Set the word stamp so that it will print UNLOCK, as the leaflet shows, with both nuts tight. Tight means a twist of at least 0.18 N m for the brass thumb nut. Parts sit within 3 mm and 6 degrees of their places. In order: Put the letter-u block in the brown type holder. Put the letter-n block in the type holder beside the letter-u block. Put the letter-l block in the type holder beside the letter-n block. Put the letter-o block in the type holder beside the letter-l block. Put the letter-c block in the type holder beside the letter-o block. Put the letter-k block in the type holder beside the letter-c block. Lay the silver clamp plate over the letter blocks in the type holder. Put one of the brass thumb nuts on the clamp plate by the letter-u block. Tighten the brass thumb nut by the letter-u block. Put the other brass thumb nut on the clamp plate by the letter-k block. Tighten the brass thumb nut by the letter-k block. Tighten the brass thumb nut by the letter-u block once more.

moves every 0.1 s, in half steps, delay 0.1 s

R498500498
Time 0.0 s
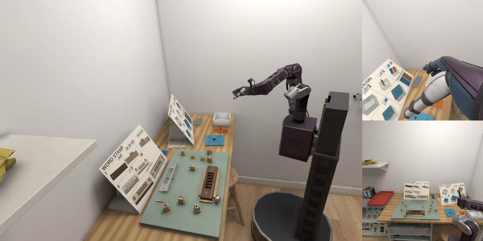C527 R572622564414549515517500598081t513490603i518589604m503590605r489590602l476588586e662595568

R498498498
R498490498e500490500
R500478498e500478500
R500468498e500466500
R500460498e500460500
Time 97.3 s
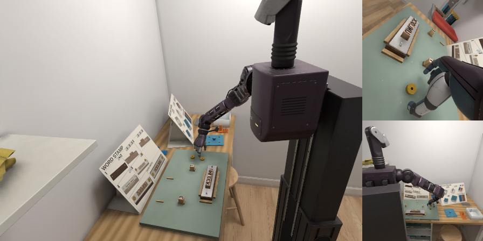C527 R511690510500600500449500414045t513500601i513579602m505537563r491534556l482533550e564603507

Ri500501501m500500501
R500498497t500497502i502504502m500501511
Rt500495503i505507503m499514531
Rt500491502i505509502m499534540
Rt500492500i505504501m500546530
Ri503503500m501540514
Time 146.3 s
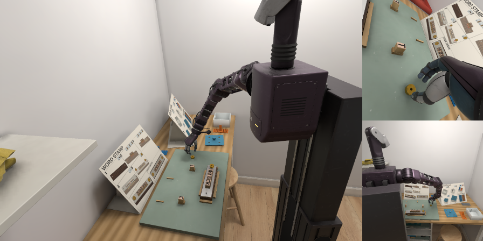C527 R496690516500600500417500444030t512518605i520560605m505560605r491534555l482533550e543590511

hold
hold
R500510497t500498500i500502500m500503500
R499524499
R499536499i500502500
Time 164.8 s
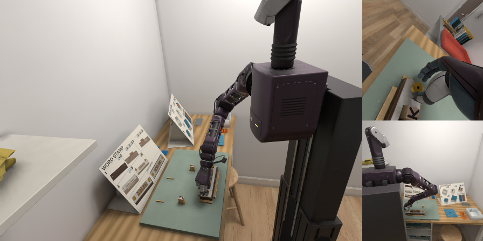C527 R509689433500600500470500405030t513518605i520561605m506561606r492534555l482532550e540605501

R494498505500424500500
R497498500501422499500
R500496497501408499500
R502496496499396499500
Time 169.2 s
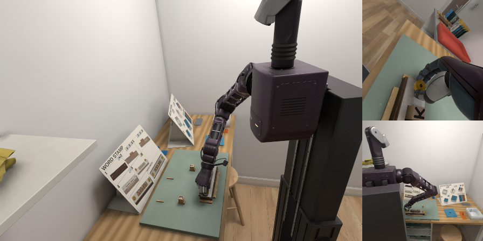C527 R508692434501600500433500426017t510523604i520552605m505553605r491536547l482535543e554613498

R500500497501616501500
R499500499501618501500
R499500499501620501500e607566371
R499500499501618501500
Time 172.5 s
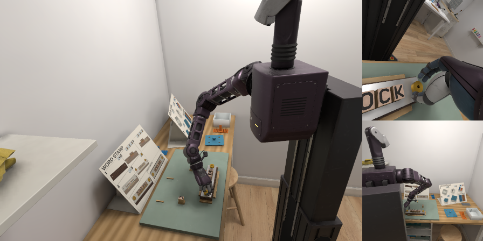C527 R509690434499600500564500423030t513518604i519561605m505560606r492534555l482533550e517602488

R497510497501408499500
R497504497503450500500
R500502500
hold
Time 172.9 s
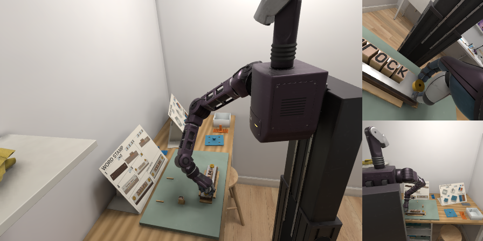C527 R508692434500600500594500465030t513518604i519561605m505560606r492534555l482533550e511602479

hold
Rt500504500i500495500m500494500
R500500497500502500500
R501500499500504500500t500504500i500495500m500494500
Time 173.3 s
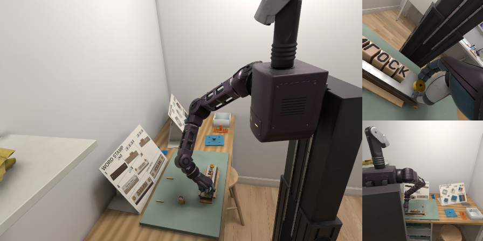C527 R508692434500600500594500465026t513520604i520559605m505558606r492534555l482533550e511602479

R500500500500510500500t500504500i500495500m500494500
R500500500500520500500i500495500m500499499
R500500500500536500500t500499500i500497500
R501500499500568500500t501507498i500496498m499493497
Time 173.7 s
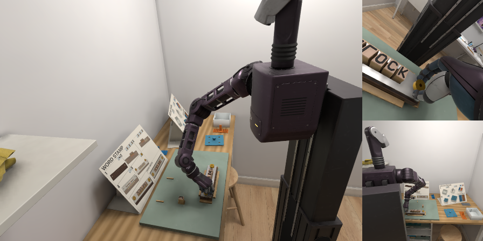C527 R508692434500600500590500456020t512523605i520554606m506556606r492534555l482533550e513603482

R501500499500598500500t502516495i499492497m499488496r500500498l500500498e548494562
R500500497501612501500t503524491i498490496m499486494
R500500497501612501500t503522492r500500497
R499500499499594501500m500486494l501500498e540488544
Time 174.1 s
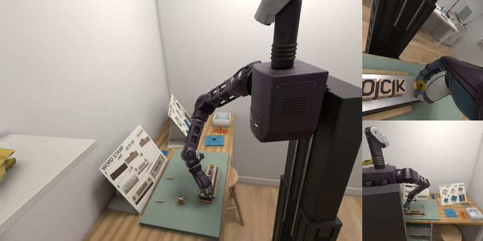C527 R509692434500600501543501410017t513524604i520553605m505555605r492534554l482533548e523601493

R499500499499576501500i499490497r500500498
R499500499500564500500r500500498l501500498e519490521
R502498496500560500500t501521493r500500498l500500498e550512522
R503498494499562501500
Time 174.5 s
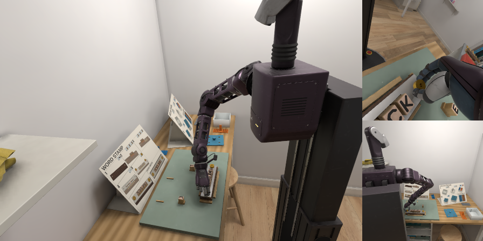C527 R508692434501600501491501400017t514524604i520553605m506554605r492534551l483533546e529601498

R503500497499566501500t500518494i498492498m499489496r500500498l500500498
R501500499500570500500t501523491i498492497m499488495r500500498e607550505
R500500497501582501500e611552488
R497500494501598501500t502522492i499491497m499486495r500501498l500501499
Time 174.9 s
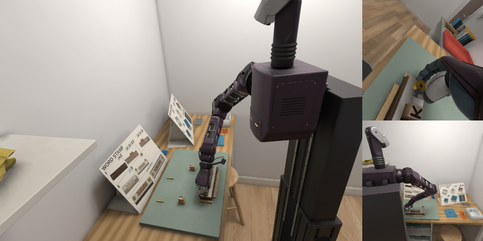C527 R509692434501600500447500415017t512524604i520552605m506554606r492534549l482533544e551611499

R497500497501612501500
R499500499501618501500e639576401
R499500499501618501500
R500500500501618501500
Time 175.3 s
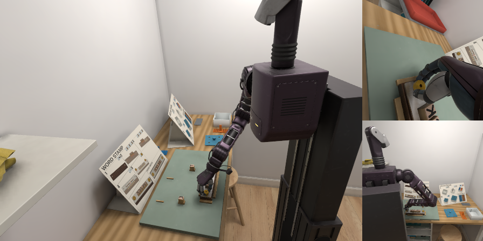C527 R508692434500600499403500477017t512524604i521551605m507554606r492534548l482534543e577626481

R500500500503618500500t504523492i498492497m498487494r499501499l500501499e569548340
R500500500503618500500
R500500497503586500500
R502500496501542499500
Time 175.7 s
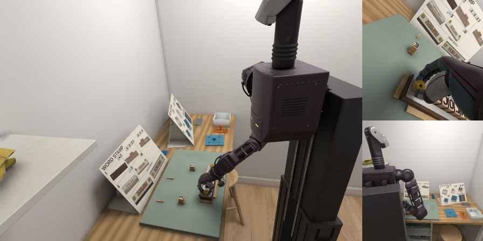C527 R508692434499600499416500554016t514524604i520552605m505554606r491535547l482535543e587633452

Rt501522492r500501500
Rt500516495i499494498m500490496
hold
hold
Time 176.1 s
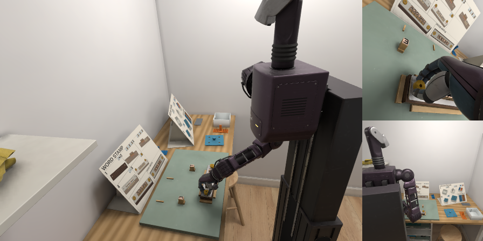C527 R508692434500600500421500562017t514524604i520552605m506554606r491536547l482535542e587633450

hold
R499500496
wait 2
Rt500511497i499496499m499494498
R499500496500496500500t500502500i500499500m500498500
R499496496500490500500t500498500i500502500m500501500
R499492496500476500500t500496500i500504500m501503500
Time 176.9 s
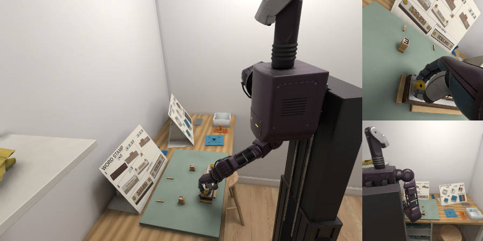C527 R508692434500600500420500561018t513523604i520553605m505555606r491536547l482535542e587633450

R500488497500442500500t500494500i500507500m500507499r500500501l500500501e494486586
R500486500500408500500r500499504l500499503e478472636
R501490501500388500500t500498500m499504499r500499503l501498503e453456662
R500496500499384499500m500500499r500498505l500499503
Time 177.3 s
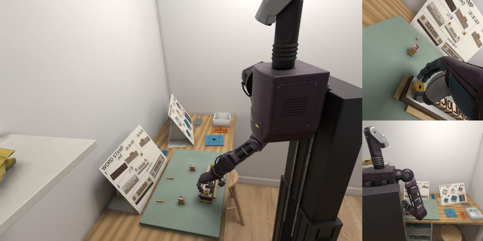C527 R508690433500600501402500518030t513517605i520559605m506561606r491535549l482534544e582628473

R499500499499384499500m500499500r500500503
R499500499499384499500r500500503l500500501
R499500501499388499500r500500502l500500501
R500498506499394499500l500500501e365424563
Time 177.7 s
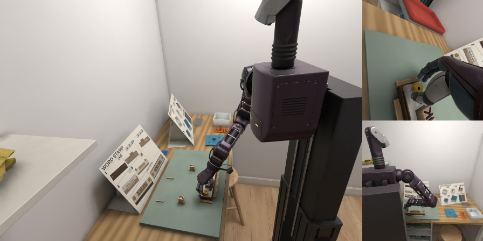C527 R509690433500600501420500440030t513518604i520560605m506561605r491535553l482534546e560615497

R500498506499406499500t499500500r500500502l500500501e376432537
R499498501499420499500l500500501
R499498501499426499500r500500501l501500501
R496498504501428499500l501500501e390446483
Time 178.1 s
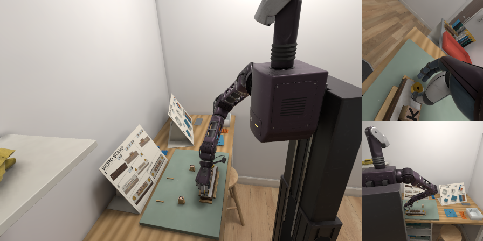C527 R509690433500600500471500404030t513518604i520560605m506561606r492534555l481533548e536603501

R494498505503426500500l500500501
R499498499501424499500l500500501
R502500496499416499500l500500501
R500504497499400499500
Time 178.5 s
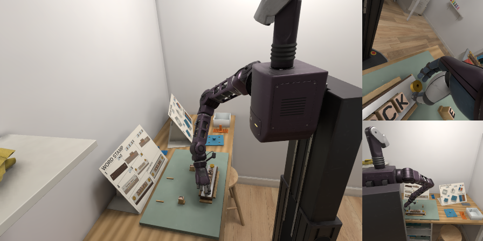C527 R508690435500600501523501403030t512518604i520560605m506561606r492534555l482533549e524600495

R500508497499390499500e444514435
R497512497501386499500e437512425
R497510497503408500500e451508434
R499506499503450500500e475504463
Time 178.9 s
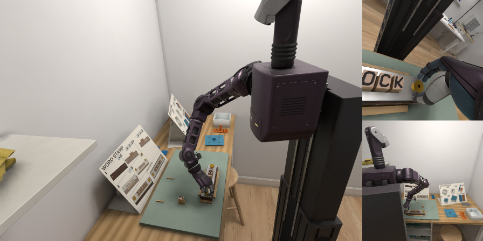C527 R509692434500600499583500444030t512518604i520560605m506561606r492534555l482533549e514603483

hold
hold
R501500499500500500500
hold
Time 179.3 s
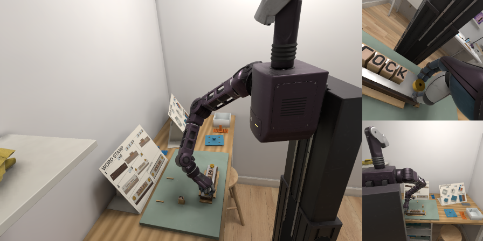C527 R508692435500600500590500456030t512518604i520560605m506561606r492534555l482533549e512603481

R500500497
Rt500505500i500495500m500494500l500499501
hold
R503498500500502500500i500495500m500494500
